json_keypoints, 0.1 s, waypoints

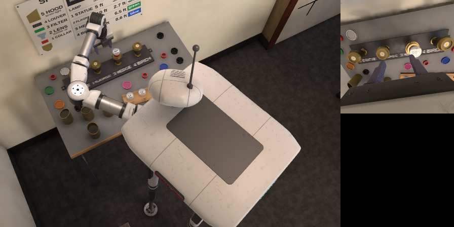R 761 -126 193, 0 0 -100, -22 -98 0, 65. Base. Camera -163 439 1719, 25 -32 -91, -72 -69 5
{"arm": {"points": [760.7, -125.8, 312.9, 770.0, -84.6, 192.9, 751.2, -167.1, 193.0]}, "base": [0.0, 0.0, 0.000]}

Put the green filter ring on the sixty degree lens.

{"arm": {"points": [766.8, -93.5, 311.0, 774.0, -51.7, 191.1, 759.2, -135.0, 191.0]}, "base": [0.4, 0.1, -0.001]}
